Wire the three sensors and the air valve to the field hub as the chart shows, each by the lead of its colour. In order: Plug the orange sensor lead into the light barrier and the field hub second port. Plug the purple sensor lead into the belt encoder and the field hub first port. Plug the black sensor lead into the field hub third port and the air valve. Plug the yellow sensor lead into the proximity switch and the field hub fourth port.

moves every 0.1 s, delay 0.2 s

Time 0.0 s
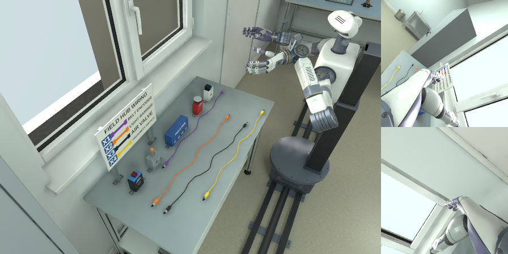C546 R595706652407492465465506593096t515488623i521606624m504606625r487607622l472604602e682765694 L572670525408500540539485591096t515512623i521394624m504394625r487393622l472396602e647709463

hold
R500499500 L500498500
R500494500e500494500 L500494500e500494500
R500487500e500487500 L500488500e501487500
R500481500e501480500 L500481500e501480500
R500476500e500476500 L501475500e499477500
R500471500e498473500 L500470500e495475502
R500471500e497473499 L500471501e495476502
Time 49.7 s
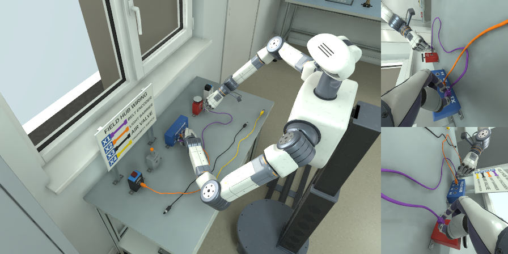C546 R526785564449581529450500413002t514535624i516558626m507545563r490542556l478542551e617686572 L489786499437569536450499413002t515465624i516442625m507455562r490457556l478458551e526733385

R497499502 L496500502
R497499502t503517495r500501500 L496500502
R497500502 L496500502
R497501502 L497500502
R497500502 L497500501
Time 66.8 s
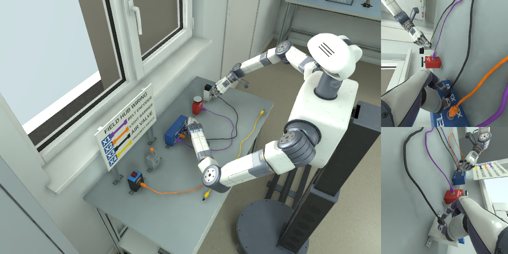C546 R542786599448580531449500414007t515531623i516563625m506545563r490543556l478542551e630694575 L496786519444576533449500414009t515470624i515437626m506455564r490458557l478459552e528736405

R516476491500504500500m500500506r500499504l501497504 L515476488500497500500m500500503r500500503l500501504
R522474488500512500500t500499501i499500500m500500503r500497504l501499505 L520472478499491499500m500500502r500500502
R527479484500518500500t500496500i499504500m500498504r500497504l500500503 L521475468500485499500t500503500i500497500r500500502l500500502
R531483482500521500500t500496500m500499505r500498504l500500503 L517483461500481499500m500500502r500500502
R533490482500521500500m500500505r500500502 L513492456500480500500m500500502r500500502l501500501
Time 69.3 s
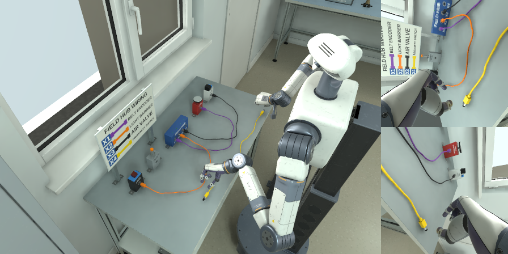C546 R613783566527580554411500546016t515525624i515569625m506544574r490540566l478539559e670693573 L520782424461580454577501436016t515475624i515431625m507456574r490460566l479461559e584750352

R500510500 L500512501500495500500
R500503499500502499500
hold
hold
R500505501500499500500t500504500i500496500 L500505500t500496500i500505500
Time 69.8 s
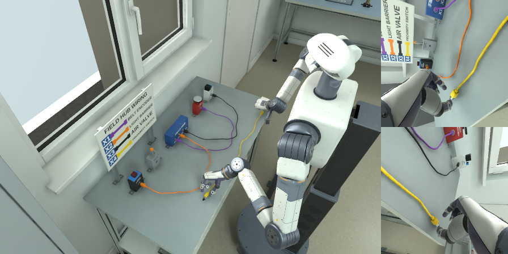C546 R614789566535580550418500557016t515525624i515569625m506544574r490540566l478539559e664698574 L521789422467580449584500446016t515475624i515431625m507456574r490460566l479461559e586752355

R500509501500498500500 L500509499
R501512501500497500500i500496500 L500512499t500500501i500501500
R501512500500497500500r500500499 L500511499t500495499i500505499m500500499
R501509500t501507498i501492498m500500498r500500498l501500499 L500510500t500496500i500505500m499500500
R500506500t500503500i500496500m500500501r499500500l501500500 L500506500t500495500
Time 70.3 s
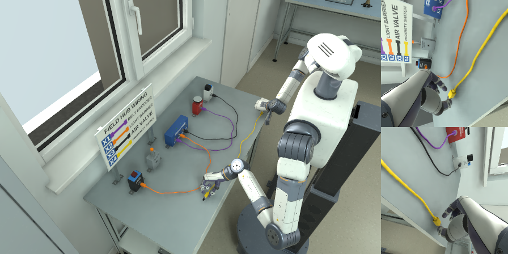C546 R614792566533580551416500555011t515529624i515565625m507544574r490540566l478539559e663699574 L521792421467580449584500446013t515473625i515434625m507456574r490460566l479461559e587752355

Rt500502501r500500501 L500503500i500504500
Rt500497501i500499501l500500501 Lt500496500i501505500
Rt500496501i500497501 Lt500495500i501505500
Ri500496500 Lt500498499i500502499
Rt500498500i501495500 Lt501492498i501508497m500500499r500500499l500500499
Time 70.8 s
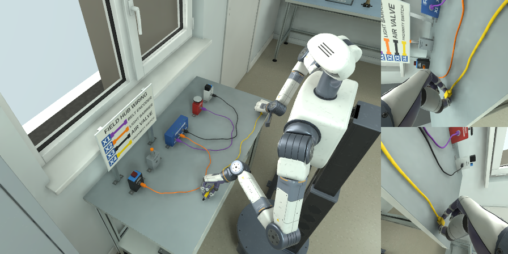C546 R614794566533579551416500554006t515531624i515561625m507544574r490540566l479539559e663700573 L521795421467580449584500446004t515468625i516440626m506456574r490460566l479461559e587752355

Ri501494500 Lt501486495i502514494m501500497r500500497l500500497
Ri501495500 Lt502483494i503516494
Rt500502500i500495500 Lm500500497r500500497
Rt501509498i501493497m500500499r500500499l500500499 Lt502483494i503516494m500500497r500500497l501499498
Rt501516496i502488495m500500497r500500497l500500497 Lm500500497l501499498
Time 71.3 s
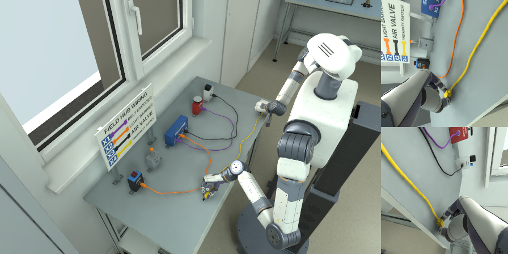C546 R614794566533580551416500554007t515527624i516555626m507544575r490540566l479539560e663700573 L521795421467580449584500446002t515466624i516442625m507456572r490460563l479461557e587752355

Rt502520494i503484492l501500497 Lm500500497r500500497l501499498
Rm500500497r500500497 Lm500500497r500500497l500500498
Ri503483493m500500497r500500497l501501498
Rm500500497l500500498 Lm500500497r499499498l500500498
Rm500500497r500500497l500500498
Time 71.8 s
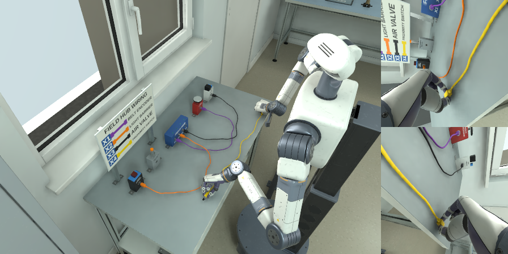C546 R614794566533580551416500554003t515530624i516554625m507544571r491540563l479539557e663700573 L521795421467580449584500446002t515465624i517442625m506456567r491460559l479460554e587752355

R500493499m500500497r500500497l500500498 L500495500500501500500m500500497r499499498l500499498
R500481499500499500500 L501487500500503500500
R497467498500494500500m500500497r499501497l500501498 L500477500500508500500e489492487
R491457495500487500500 L500471500500513500500m500499499r500498499l500499499e483486479
R480458490500482500500m500500497l500501498 L496469502500517500500
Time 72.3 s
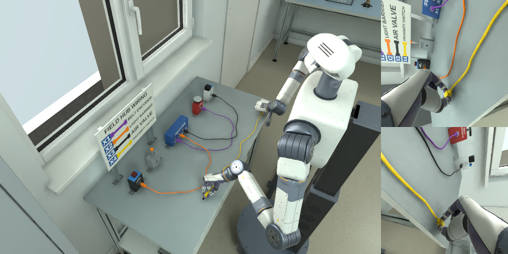C546 R614790566533580551415500553003t515530624i516554625m507544567r491540559l479540553e667697574 L521792422466580450583500444002t515465624i517442625m506456564r490459556l478459551e586751353

R467469484500480500500 L492471505500519499500
R457482480500479501500m500501498r500501499l500501499 L486475509500519500500
R452493478500479500500e473506506 L481481513500519500500
R450498478500479500500e467506507 L477487516500519500500
R451500478500479500500r500501499e465505506 L475492517500519500500
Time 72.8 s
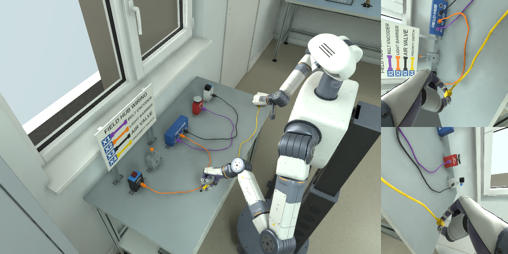C546 R600775560515580558403500525004t515530624i516554625m507545563r490541557l478541551e667692574 L517778424453580462563500422002t515465624i517442625m507455563r490457556l478458551e574743343

R452500477500479501500 L475496517500519500500
R452499477500479501500 L475499517501519500500
R451499478500480500500 L475500517501519499500
R451500478499479500500 L474501517500519499500t503484495
R451500479499479500500e465497500 L474501517500519500500
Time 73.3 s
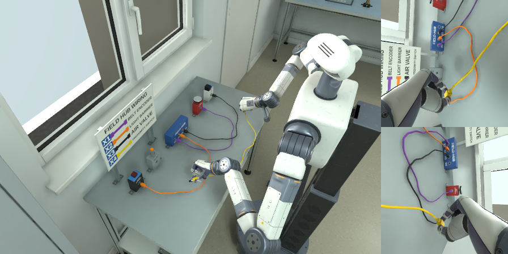C546 R575774549494579561400500490004t515530624i516554625m507545563r490542556l478542551e650695576 L505775433443579478536500407002t515465624i517442625m507455563r490457556l478458551e558735341

R451499479499479501500 L474500517501520500500
R451499479500479501500 L474500517501520500500
R452500478500480500500 L473500517501519499500
R451499478500479500500e461492494 L473501517500519499500
R451499479499479500500e461491492 L473500517500519500500
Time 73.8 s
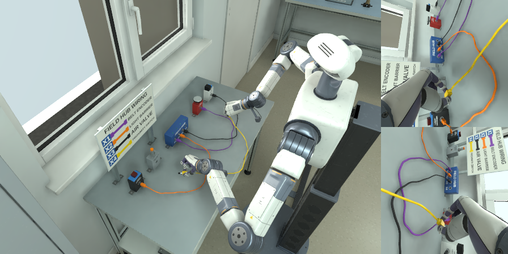C546 R553774539476579556408500460004t515530624i516554625m507545563r490542556l478542551e636695576 L493775442440580495507500400002t516465624i517442625m507455563r490457556l478458551e547727342

R450499479499479500500e460490490 L473500517500520500500
R452500479499480500500e460489488 L474500517501519500500
R450499480499479501500e458487485 L473500517501519499500
R450500482500479501500 L473500517500519499500
R454501488500481500500 L475500516500518500500
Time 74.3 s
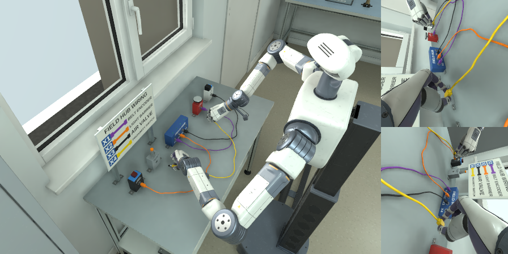C546 R526774527457580543430500429004t515530624i516554625m507545563r490542556l478542551e612689570 L479775452442580516472499404002t516465624i517442625m507455563r490457556l478458551e529716350

R462502496500484500500 L481499514501515500500
R475501502499490500500 L489500509501510500500
R489500503 L495499505
hold
R501500501500500500500
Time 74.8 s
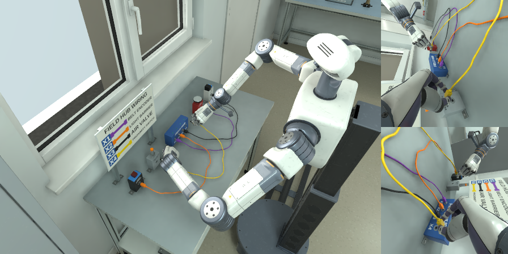C546 R507775524448580530450500413004t515530624i516554625m507545563r490542556l478542551e599685563 L470776458448580530451500413002t516465624i517442625m507455563r490457556l478458551e524717358

hold
hold
R499506499500501500500 L499506500
R498512499 L499512501
R497520499500502499500 L498519502499499499500
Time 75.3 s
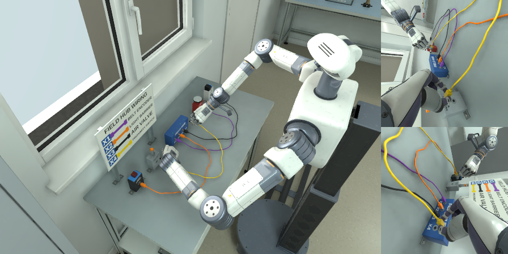C546 R507775524447580530451500413004t515530624i516554625m507545563r490542556l478542551e599685563 L469775459448580530450500413002t516465624i517442625m507455563r490457556l478458551e524717359

R494522499500503499500 L496522503
R494521499t504518494i503484493r500501500 L495520503
R493516501 L494515504
R494509502 L494508504
R494504502 L495504504
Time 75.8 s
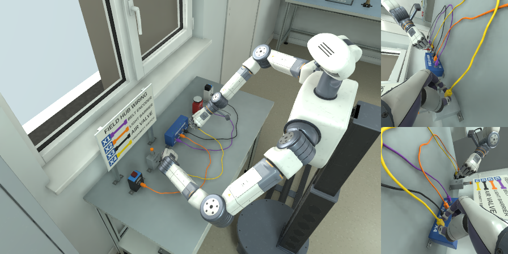C546 R505784524450580532448500415004t515531624i517554626m507545563r490543556l478542551e597693560 L468784460448581529451500413002t516465624i517442625m507455563r490457556l478458551e525722363

R495501502 L495501502
R496500503 L496500502
R497500502 L497499502
R497500502 L497499502
R497500502 L497500502
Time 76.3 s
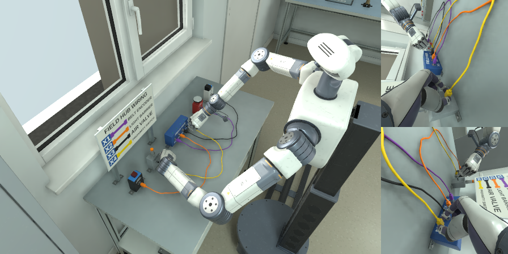C546 R502786525449580531448500415003t515531624i518554626m507545563r490543556l478542551e595694558 L465786461448580529451500413002t516465624i517442625m507455563r490457556l478458551e524723366

R497500502 L497500502
R497500502 L497500502
R497500502 L496500501
R496500503500501500500 L496501501
R495500504 L495501501
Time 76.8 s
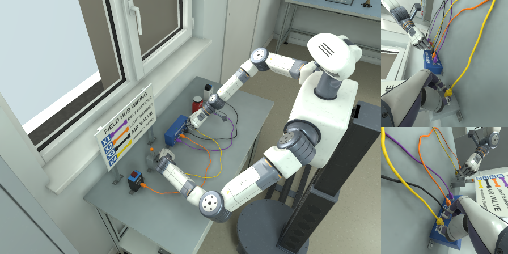C546 R501786525449580531448500415003t516531624i518554626m507545563r490543556l478542551e594694558 L464786462448580529451500413002t517465624i517442625m507455563r490457556l478458551e524723368

hold
hold
hold
R498501503
R501501502
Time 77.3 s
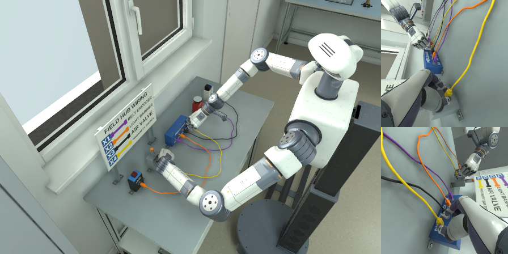C546 R501786525450581531447500415003t517531624i518554626m507545563r490543556l478542551e594694557 L464786462448580529451500413002t517465624i517442625m507455563r490457556l478458551e523724368

R503501500
R504501499
hold
R501500499
R498500500
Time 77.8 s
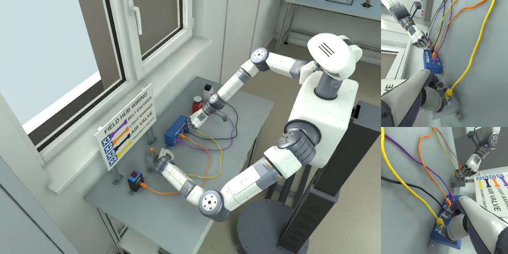C546 R502786525450580532447500415003t516531624i518554626m507545563r490543556l478542551e595694558 L464786462448581529451500413002t517465624i517442625m507455563r490457556l478458551e523724368

R497500501
R496500502 L498500501
R496501503
R495501503
R496501503t504517495
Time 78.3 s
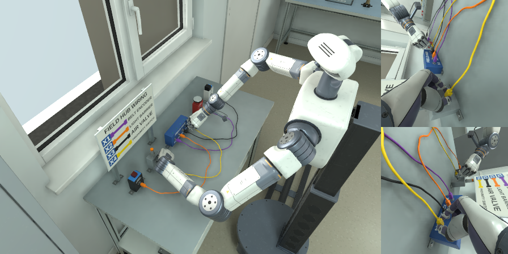C546 R501786526450580532447500415003t516531624i518554626m507545563r490543556l478542551e594694558 L464786462448581529451500413002t517465624i517442625m507455563r490457556l478458551e523723368

hold
R497501503500500500500
hold
hold
hold
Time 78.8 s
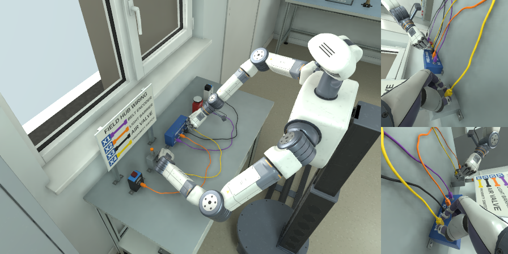C546 R500786526450580531447500415003t518531624i518554626m507545563r490543556l478542551e594694558 L464786462448580529451500413002t517465624i517442625m507455563r490457556l478458551e523724368

R497501504t502525491i503475488 L496500502t503476490i504524489
R495501506t503530488i504471484 L494501502t503472487i504529485
R494502508i505470484 L492500503t504471487i506529485
R493502509 L490501502t503472487
R493502510i506471485 L489501503
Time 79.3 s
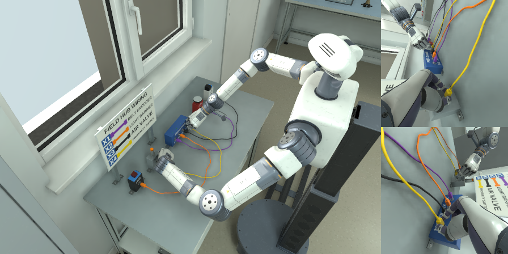C546 R500786526449581531448500415003t518532624i516554626m507545563r490543556l478542551e593694557 L463786463448581529451500413001t517464624i516442625m507455563r490457556l478458551e523724369

R491501511 L488501503500499500500
R490501512 L487501503
R489502512t500529488i506470484 L486501503t500473488
hold
hold
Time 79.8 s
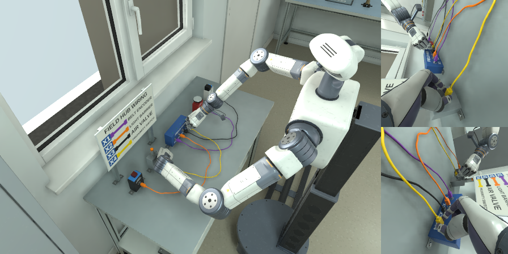C546 R499786526450581530448500415002t520533624i516555626m507545563r490543556l478542551e592694556 L462785463449581529451500413000t520464624i516442625m507455563r490457556l478458551e523724371

Lt497473488i506530485
hold
hold
R493502512
hold
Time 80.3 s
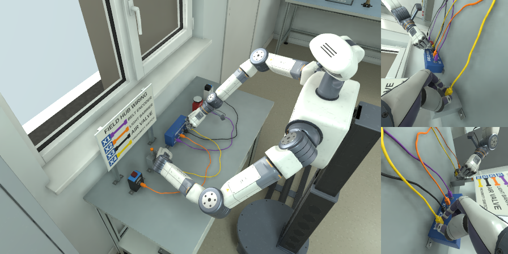C546 R499786527450581530448500415002t521533624i517555626m507545563r490543556l478542551e592694556 L461785463449581529450500413001t520464624i516442625m507455563r490457556l478458551e522724372

R494502512
R494502512 Lt497473488
R492503513
R491503513
R490503513 Lt496473488i506531484
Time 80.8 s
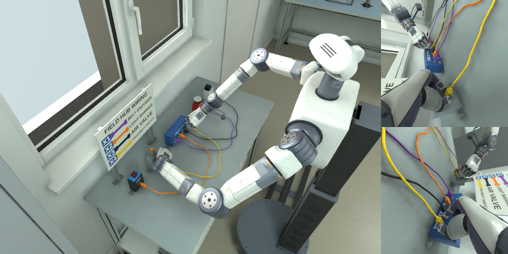C546 R499785527449581530448499415002t519533624i517555626m507545563r490543556l478542551e593694557 L461785463449581529450500413001t520464624i516442625m507455563r490457556l478458551e523724372

R491502512t501529487i506469483
hold
R491503512
hold
Lt496473488
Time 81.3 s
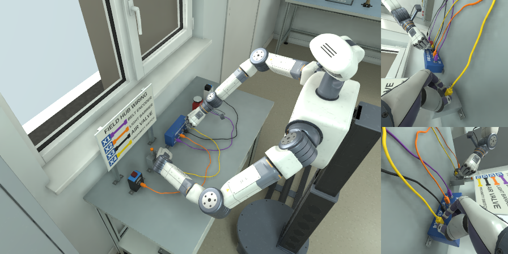C546 R499785528450581530448499414002t519533624i517555626m507545563r490543556l478542551e592693556 L461785463449581529451500413001t519464624i516442625m507455563r490457556l478458551e523724372

hold
R493503510 L493502502
R496503506 L496502501
R499503502 L499502499t495473488
R501502498 L502501499
R502502496 L504501499
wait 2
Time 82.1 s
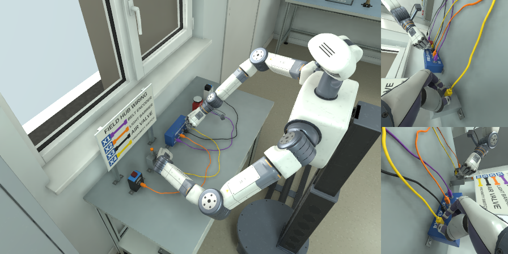C546 R499785527450580531447500415002t518533624i516555626m507545563r490543556l478542551e593693557 L462786463449581529451500413001t516465624i516442625m507455563r490457556l478458551e523724370

hold
R501500499t500515495i503483493 L501500500t499486495i503517493
R499500500t500499500i500499500 L500500500t501500500i500501500
Rt500498500i500502500 Lt500502500i500498500
Rt500497500i499504500 Lt500504500i500496500
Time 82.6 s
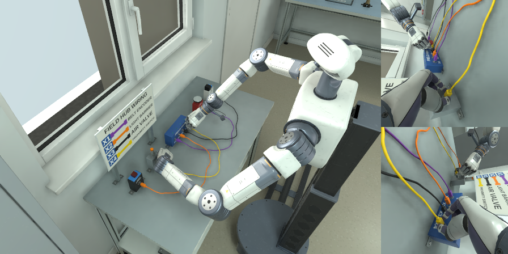C546 R499786527450580532447500415003t518532624i516555626m507545563r490543556l478542551e593694557 L462786463448581529452500413002t515465624i516442625m507455563r490457556l478458551e523724369

Rt499494500i499510499m500500502r500499502l500499501 Lt500505500i500495500m500500502r500501502l500501501
R500498500t498494500i499510499m500500504r500500504l500500503 L500497499t500505500i499494500m500499504r500502506l501503503
R505488498t497497500i499507499m500499504r500499504l500499503 L504488497t500503500i499497500m500501504r500501504l501503505
R511476495t498502500i500503500m500499507r500497504l501498506 L510476493m500502507r500503504
R522463492t499504500m500500504r500497504 L518464485r500501505l500500505e500477468
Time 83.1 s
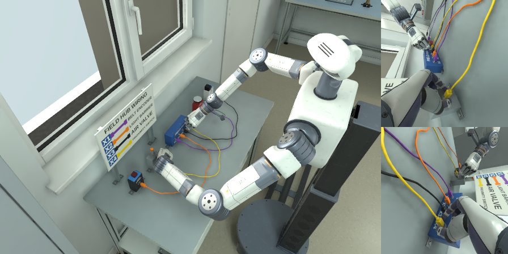C546 R499785527450580532447500415015t517525624i515565625m507545566r490543559l478541553e593692557 L462785463448581529451500413012t515471624i515435625m507455565r490459559l478460553e523723368

R532457491t500499500i500503500m499501504r500499504l500500503 L524457477t500504500i500497500m500499504e503470459
R541457493t500498500i500502500m499500502r500501503l500500502 L527457469m500500502
R546460494m500500502r500500502 L529461464t500503500m500500502r500500502l501500502
R549464496m500500502r500500502 L530465460
R549468496m500500502 L529467460m499500502r500500501
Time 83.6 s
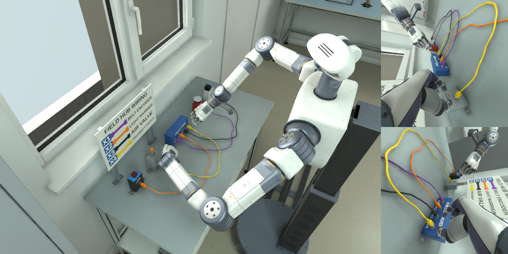C546 R512767523449580532447500415016t515525624i515568625m506544572r490541564l478540558e605677567 L472767453448580529451500413016t515475624i515432625m507456572r490460565l478461559e526710349

R543473497e532474512 L525472465
R533480498e525480508 L518479474
R518488499 L510489485
L503497494
hold
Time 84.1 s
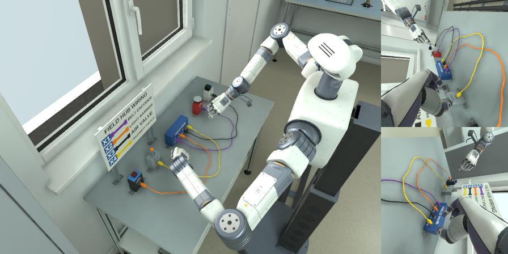C546 R533754522449580532447500415016t515525624i515569625m506544574r490540566l478539559e619667573 L484754436448580529451500413017t515475624i515431626m506457574r490460566l479461560e534695334

hold
hold
R501500500
hold
hold
